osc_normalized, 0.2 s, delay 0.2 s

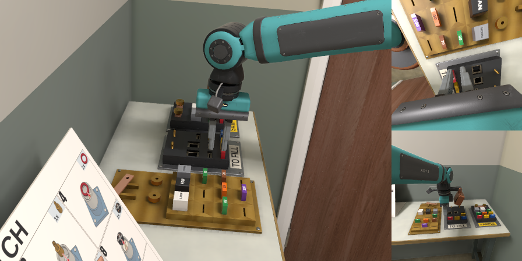R 413 -321 75, 0 -1 -100, 95 -31 0, 18. Camera 710 424 521, -27 -84 -46, -96 27 7

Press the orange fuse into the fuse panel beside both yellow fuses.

[0.038, 0.194, 0.003, 0.000, 0.000, 0.000, 0.67]
